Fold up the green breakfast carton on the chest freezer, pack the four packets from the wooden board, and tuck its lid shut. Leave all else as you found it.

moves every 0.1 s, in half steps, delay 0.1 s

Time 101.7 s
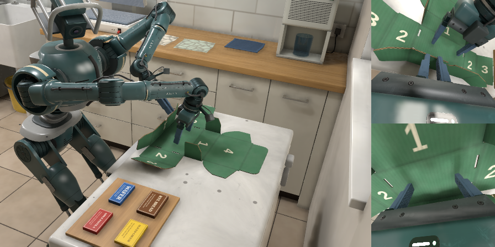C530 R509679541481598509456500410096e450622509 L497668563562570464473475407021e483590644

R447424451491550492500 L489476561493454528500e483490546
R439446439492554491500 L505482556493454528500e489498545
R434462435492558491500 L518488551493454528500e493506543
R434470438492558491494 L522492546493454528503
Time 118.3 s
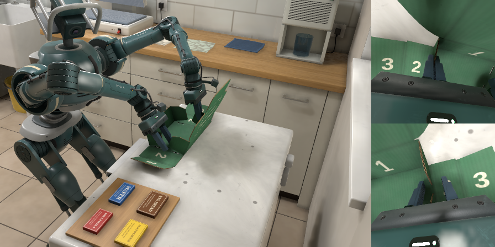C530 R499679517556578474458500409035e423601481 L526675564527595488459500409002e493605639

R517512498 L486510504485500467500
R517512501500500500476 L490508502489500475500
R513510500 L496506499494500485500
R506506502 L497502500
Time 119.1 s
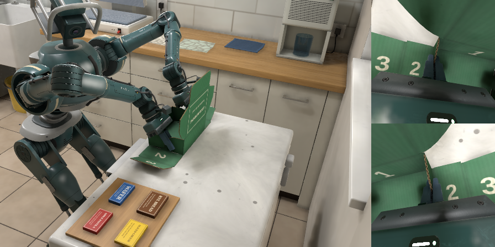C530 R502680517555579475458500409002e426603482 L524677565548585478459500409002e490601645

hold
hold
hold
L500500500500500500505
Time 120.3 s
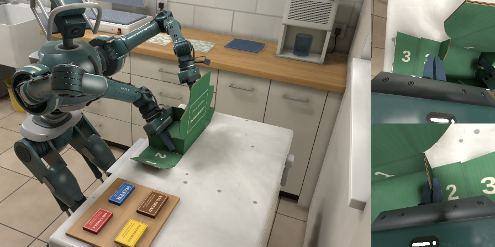C530 R503680517555579475459500409002e426603482 L525663581527588461457475413003e485606670

L558526587468510541500e490572556
L556536583470508540500e496560533
L548550568473508532500e504552514
L536562553478506526500e509546502
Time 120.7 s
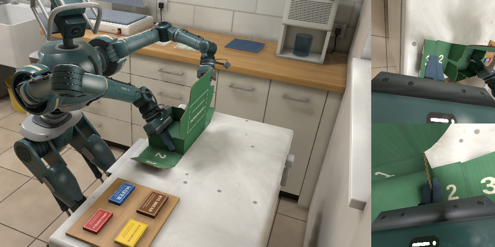C530 R503680517555579475459500409002e426603482 L537668598499581441465445425000e483621683

L521562531487504515500
L510554510
L500534500
L500516500
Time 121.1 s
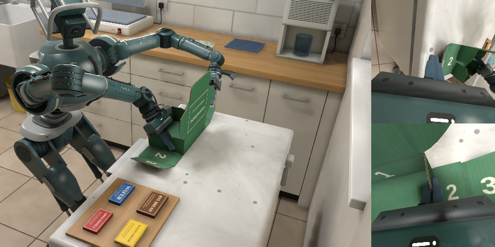C530 R503680517556579475458500409002e426603482 L540679604490575435469435431000e485629683

hold
hold
L496506483
L493512471
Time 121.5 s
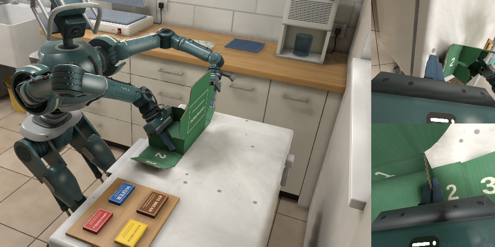C530 R503680517556579475458500409002e426603482 L540681604490575435468436430000e485630683

L490512468
L492504475
L487482471498498499500
L485460464498494496500
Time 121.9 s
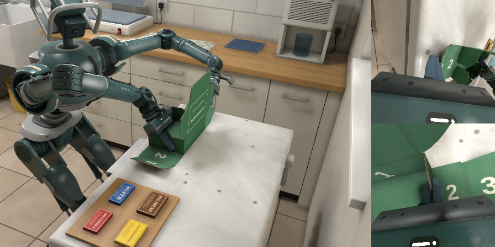C530 R503680517556579475458500409002e426603482 L538683598490575435468436430000e486630681

L483458460499494494500e494472501
L483468460501496493512
L483460460501496493500
L483442460502496491526
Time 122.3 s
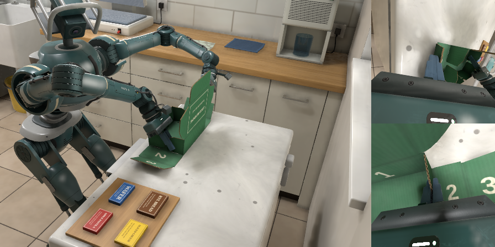C530 R503680517556579475458500409002e426603482 L535675590496576435468437429003e486625681

L478434451503494490500
L473440442503492487524
L468456432503492487500e503454471
L467474426503492487520e505450463
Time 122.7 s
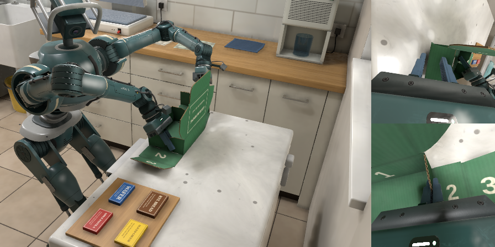C530 R503680517556579475458500409002e426603482 L531663581504577436467441427034e486619678

L467492424504492485500
L469506428503492484515
L476520444504492485500
L484528463504492485504
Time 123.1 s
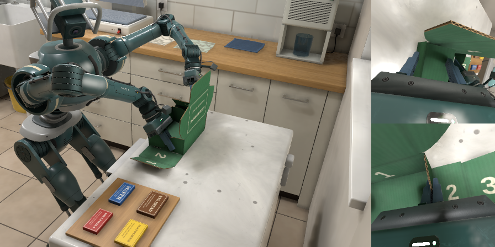C530 R503680517556579475458500409002e426603482 L523661564518577439465447423064e487609669

L491532480508494484500
L495530488510494482500e504488473
L499520494507496488500
hold
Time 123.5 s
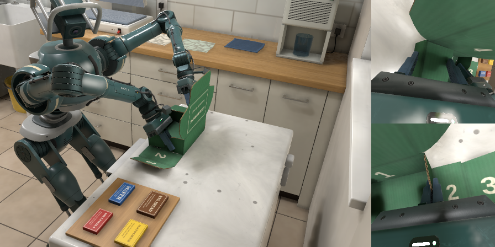C530 R503680517556579474458500409002e426603482 L521667560530578445463456418067e488604662

L502502501
hold
L500504500503500500490
L500514497515498491500
L498522496525496482488e507490457
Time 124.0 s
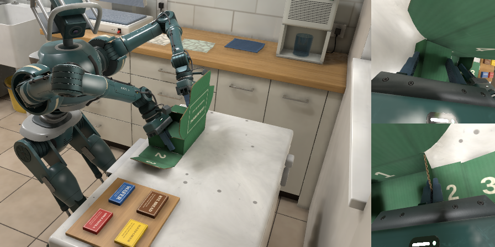C530 R503680517556579474458500409002e426603482 L521668560531578446463458417058e488604661

L497526497531496479500e509490448
L497530497531498481491
L499532502531500484500
R502506501 L500532500529502487490
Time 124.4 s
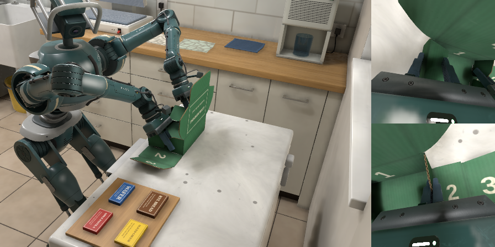C530 R502680517556579474458500409002e426603482 L521672561545582465461483410042e489601652

L506530502523502491500
L508530499517502496490
L512526502508500499490e510516488
L512526502502500501490
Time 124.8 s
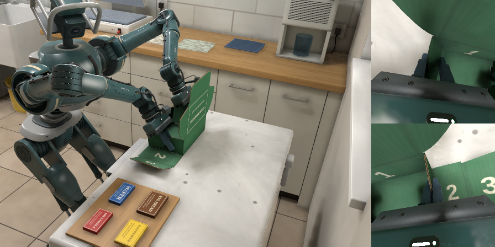C530 R502680516556579474458500409002e426603482 L523676562550584478459501409026e489599643

L512526505499500502490
L510524503500500500490e511522506
L507520504500500500492e512526507
L506522499e512526505
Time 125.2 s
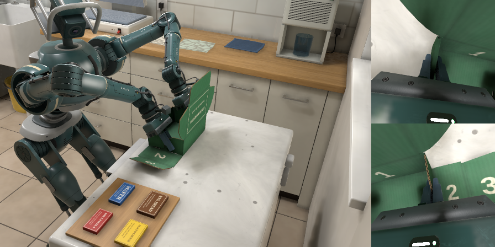C530 R502680516556579474457500410002e426603482 L524678563550584478459500409012e491602644

L504528498e511522496
L503536497
L501538498500500503497
R503506503500498500523 L498538499500500503507
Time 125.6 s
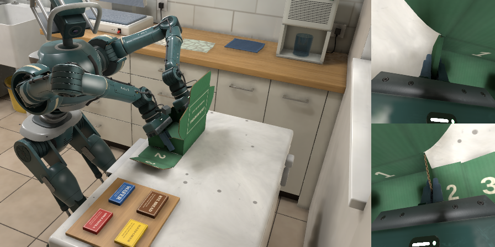C530 R502680516556579474457500410002e426603482 L525681563551583477459500409009e493606645

L498544499
R500502503 L500546500503500503500
R486484507e487482503 L500542500506500499500
R471460513e475468502 L503540500507500495500
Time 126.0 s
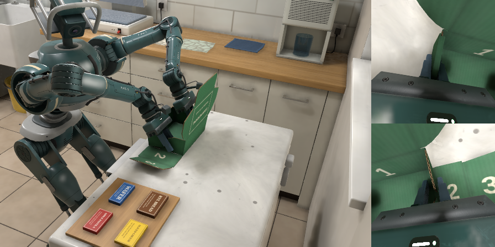C530 R502680517556579474458500409025e426603482 L524683564549584478459500409009e493607644

R458436520e462456499 L503538503509500495500
R453428516502498501495e451458493 L503538503512498492510
R459438493512496502500 L505538504515498491503
R472454464525496505490 L504534501513498490503
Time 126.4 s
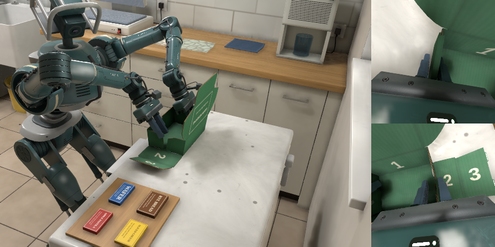C530 R492667521556579476459501409020e418595482 L525683564550585482458505409019e493606643

R489474441533494507500 L504534501515498489500
R500488430535492508495 L506534502513496487517
R503498427535492508500 L504534501509496489500
R503500427535494508500 L503530497504496493500
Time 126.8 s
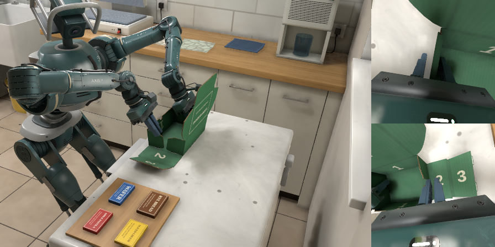C530 R489661509553584497463520409007e402601469 L525683565552584487458513410030e493605640

R499508429533494507500e450552464 L501512493487496500500
R496514429535492505500e459550471 L499492489473496504500
R491520433535492505500 L502488494479496501500
R488522436535492505493
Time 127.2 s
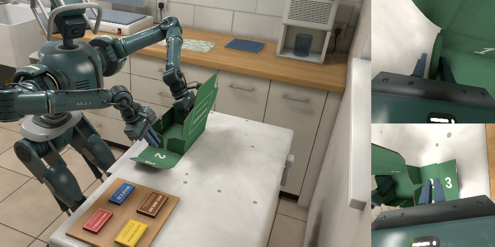C530 R489663494549584521466541415007e391613460 L524682563548585479458501409030e493606643

R485528436535492508500
R486534439533492507500 L501500498498500499497
R488548449527494504500 L501500498500500500509
R491560461520496504500
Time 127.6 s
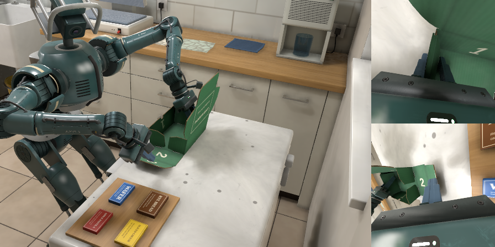C530 R485669481544578544468559426000e387623457 L525681563550584477459500409028e493606645

R494560479512498502500
R498546493504498501500
R500526500
hold
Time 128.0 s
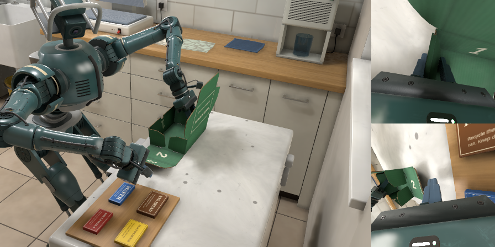C530 R484679477542575551469564430000e387630456 L525681563550584478459500409030e493606645

hold
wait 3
L499502502
hold
hold
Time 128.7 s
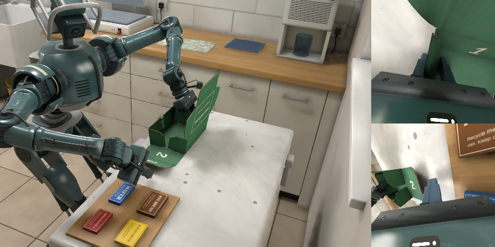C530 R485680477542576551469564430000e387630456 L525681563550584478459500409030e493606645

hold
R500468503500498500512e500480503
R501438508496492499528
R504428527483470499500
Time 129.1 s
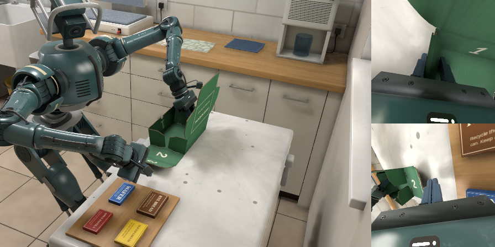C530 R484678477541575551469564430000e387629456 L525681563550584478459500409030e493606645

R503442547471446497531 L500502500
R506456559467432496500
R507468560464430496526
R509476562464430496500e570460532
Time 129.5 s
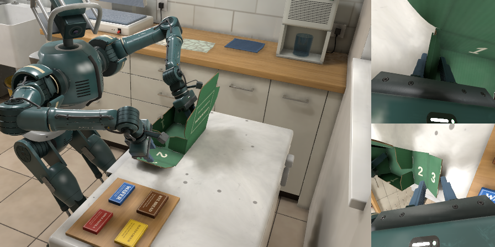C530 R485664487524585547502548412041e395622459 L524681563550584478459500409030e493606645

R512478561464430496520e565454538
R515480564464428496500
R519484568465428495517
R526490573465430495500
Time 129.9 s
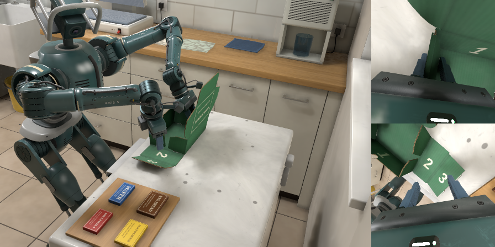C530 R488660500506595531549524416069e410613466 L524681563550584478459500409030e493606645

R531496575465430495516e577470566
R536500576467434496500e572472573
R534506569470442496504e562480566
R523520547480460496500e543494546
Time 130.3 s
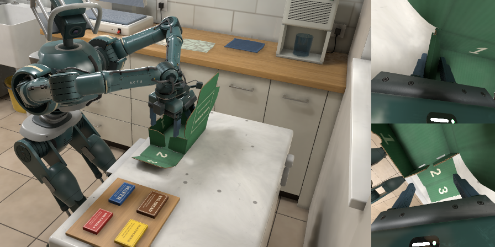C530 R495659516499600507584505446092e425607479 L524682563550584478459500409030e493606645

R511532525490480500500
R504526508
R502510501498498499500
R500502500
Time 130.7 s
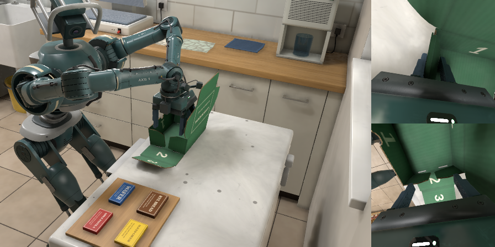C530 R497664521499600500591501458092e431607485 L524682563549584478459500409030e493606645

hold
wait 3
R501500498
hold
hold
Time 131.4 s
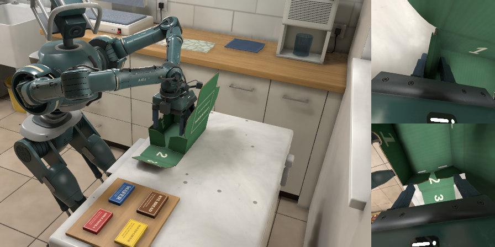C530 R497664521500600499591500458092e431607485 L524682563549584478459500409030e493606645

hold
R498508496
R497516495
R498516496
R500512497500498500500
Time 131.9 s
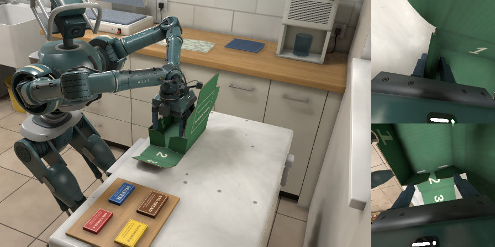C530 R497666520500600499591500458092e431608485 L524682563549584478459500409030e493606645

R500508500
R500506500500500500492
R499506502
R499508502500500500488
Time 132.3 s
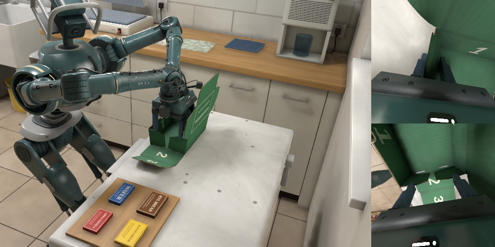C530 R497667520500600499591499459084e431609484 L524682563549584478459500409030e493606645

hold
R498508499
R497508500502500501495
hold
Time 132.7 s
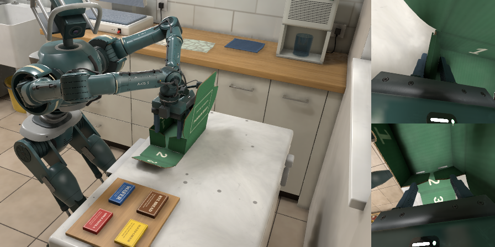C530 R497667520501600499591499459073e431609484 L524682563549584478459500409030e493606645

hold
hold
R500508500 L502498504
R500510500500500503494 L505496507500500500490
L505494509
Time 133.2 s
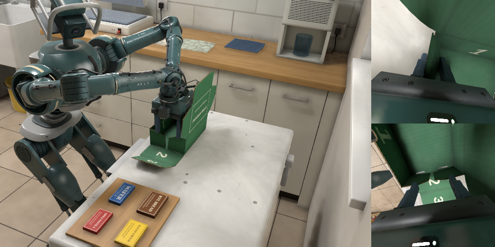C530 R497667520501600500591499459072e431609484 L524681564549584478459500409030e493606645

R497510500 L506492508498500499482
L505494507
L502496501500500500500e496490499
R499510502 Le498494496
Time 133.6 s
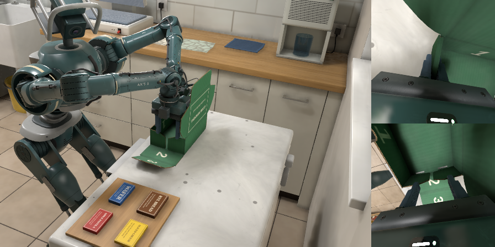C530 R497668520501600500591499459066e431609484 L525680565550584477459500409009e493606648

hold
hold
hold
hold
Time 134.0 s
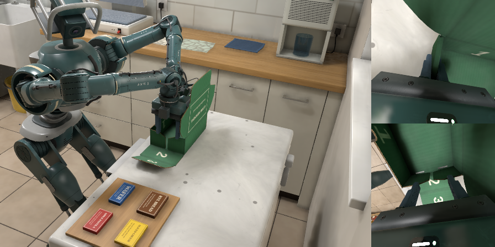C530 R497668520501600500591499458066e431609484 L525680565550584478459500409009e492605647

hold
L500512500
L500526500
L500534500
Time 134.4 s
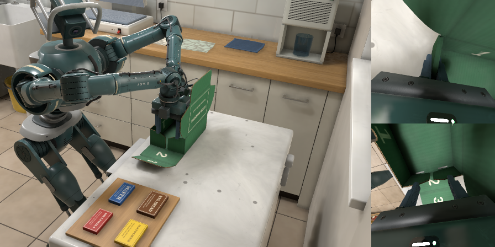C530 R497668520501600500591499458066e431609484 L525681566550584478459500409009e492606647

L500542500
L500544500
L500544500503500503500
L502540501506500499500
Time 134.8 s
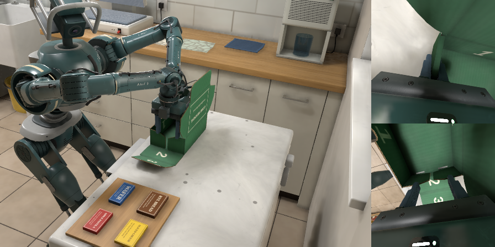C530 R497668520501600500591499458066e431609484 L525683566550584478459500409010e493607647

L502538501507500498500
L503538503508500496500e503504477
L503538503512500495503
L505538504514498493500
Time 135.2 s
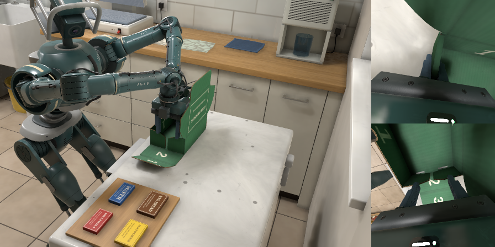C530 R497668520501600500591499458066e431610484 L525683566550584479458502409009e493607646

L503536505516498493511
L505534504516498490500
L504534501515496489508e509516471
hold
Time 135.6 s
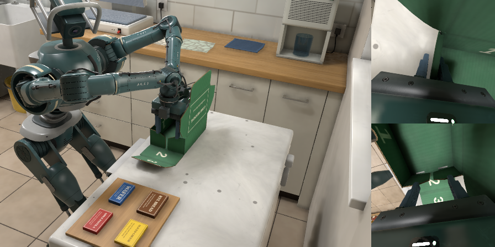C530 R497668520501600500591499458066e431610484 L526683567552584487458512410026e493605643

L503530497502496494500
L501510493487496500500
L499490489475496505500
L500486490479498503500
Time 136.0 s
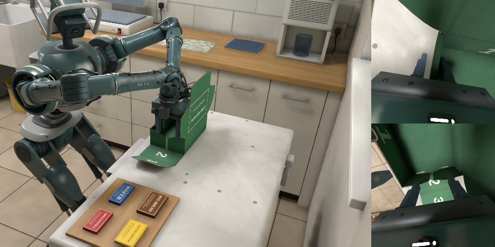C530 R497668520501600500591499459065e431610484 L525683566550585483458507410029e493607644

hold
hold
L502500501498498499500
hold
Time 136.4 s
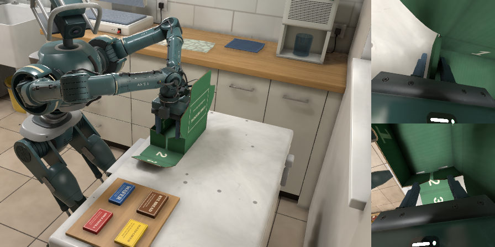C530 R497668520501600500591499459065e431610484 L525681565549584478458500409029e493608648

hold
R498480496502502501500
R496456489504508501487
R488452467516530503500e471488476
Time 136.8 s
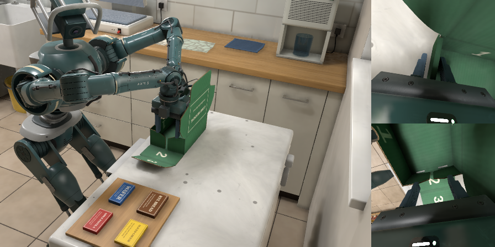C530 R497665519500600500591500458065e431609484 L526681565549584477459500409029e493608648

R477472443525552505478e453500453
R474490427532564505500e440514440
R475498430533564504485e436522439
R478504435533564504500e436528445
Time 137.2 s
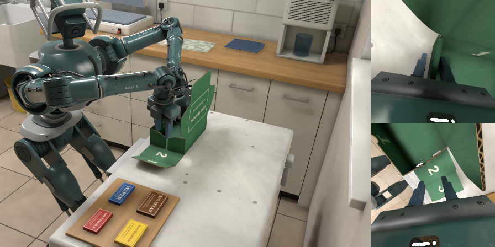C530 R492660508501598519569513429035e422609476 L526681565550584477459500409029e493608648

R480508439533564504490e439528452
R485514443532564505500
R486516445532564505492
R488520449530564504500
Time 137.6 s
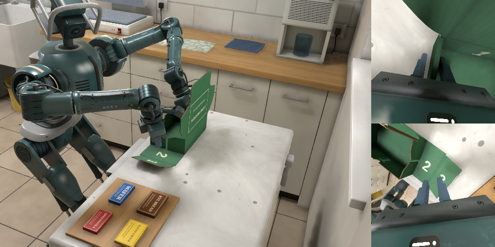C530 R488661495512591539530534411016e409615465 L526681565550584477459500409029e493608648

R489522450532564503495
R493524452533564504500e438528475
R493528452532562503495e440526479
R493546458526554503500e449528484
